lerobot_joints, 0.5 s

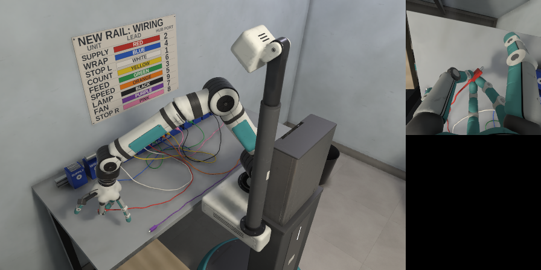R joints -60 22 98 -8 48 112, 375 506 109, 19 14 -97, 68 -73 4, 9, tips 0 -13 146, 89 -29 145, 7 10 147, -8 10 145, -93 -30 143. Torso joints 543. Base. Camera -408 812 969, 57 -60 -57, -72 -69 1
{"j1.pos": -60.5, "j2.pos": 22.2, "j3.pos": 97.7, "j4.pos": -7.9, "j5.pos": 47.8, "j6.pos": 111.8, "grip.pos": 6, "thumb_x.pos": 0.0, "thumb_y.pos": -12.8, "thumb_z.pos": 146.3, "index_x.pos": 88.7, "index_y.pos": -29.3, "index_z.pos": 145.4, "middle_x.pos": 6.8, "middle_y.pos": 9.5, "middle_z.pos": 147.1, "ring_x.pos": -7.6, "ring_y.pos": 10.3, "ring_z.pos": 145.2, "little_x.pos": -93.3, "little_y.pos": -30.1, "little_z.pos": 143.1, "t1.pos": 543.3, "forward.pos": 0.0, "left.pos": 0.0, "turn_left.pos": 0.0}

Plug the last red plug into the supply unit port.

{"j1.pos": -57.1, "j2.pos": 26.5, "j3.pos": 92.7, "j4.pos": -20.6, "j5.pos": 44.3, "j6.pos": 152.5, "grip.pos": 0, "thumb_x.pos": 0.0, "thumb_y.pos": -4.5, "thumb_z.pos": 141.9, "index_x.pos": 88.6, "index_y.pos": -29.2, "index_z.pos": 145.5, "middle_x.pos": 2.3, "middle_y.pos": 1.3, "middle_z.pos": 142.5, "ring_x.pos": -4.3, "ring_y.pos": 5.1, "ring_z.pos": 141.9, "little_x.pos": -88.8, "little_y.pos": -29.3, "little_z.pos": 144.8, "t1.pos": 543.3, "forward.pos": 0.1, "left.pos": 0.0, "turn_left.pos": 0.0}
